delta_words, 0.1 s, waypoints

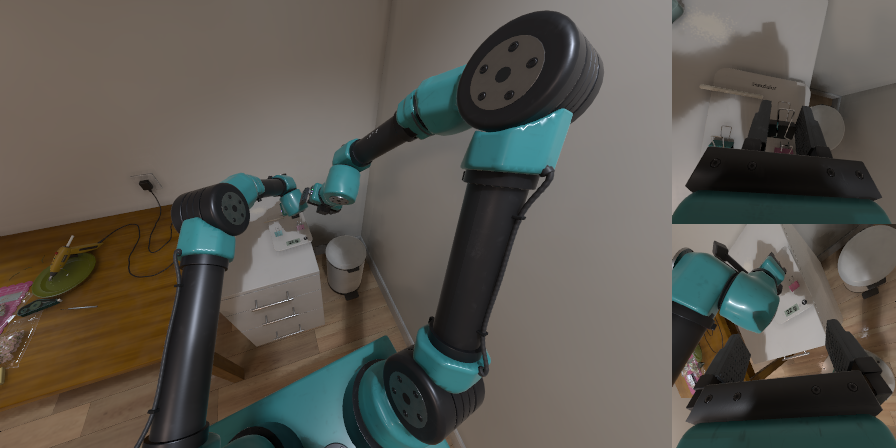R -59 508 537, -40 78 49, 90 44 3, 94. L -198 704 711, -25 75 61, 92 0 38, 32. Camera 1499, 0 75 66, 100 0 0

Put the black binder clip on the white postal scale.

R right 0 L right 10 down 21 away 15 cw 2 close 6
